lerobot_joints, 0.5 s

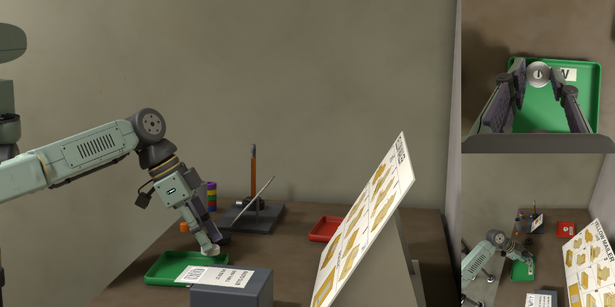R joints 65 93 -74 130 -101 82 -126, 697 24 882, 48 11 -87, 21 -98 0, 33. Torso joints 579. Base. Camera 1170 -1225 1313, -32 93 -19, 95 32 0
{"j1.pos": 65.5, "j2.pos": 93.1, "j3.pos": -74.3, "j4.pos": 130.4, "j5.pos": -101.1, "j6.pos": 82.1, "j7.pos": -126.2, "grip.pos": 28, "t1.pos": 578.6, "forward.pos": 0.0, "left.pos": 0.0, "turn_left.pos": 0.0}

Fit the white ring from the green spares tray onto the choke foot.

{"j1.pos": 49.2, "j2.pos": 100.3, "j3.pos": -69.8, "j4.pos": 125.8, "j5.pos": -95.6, "j6.pos": 86.0, "j7.pos": -118.2, "grip.pos": 23, "t1.pos": 578.5, "forward.pos": 0.0, "left.pos": 0.0, "turn_left.pos": 0.0}
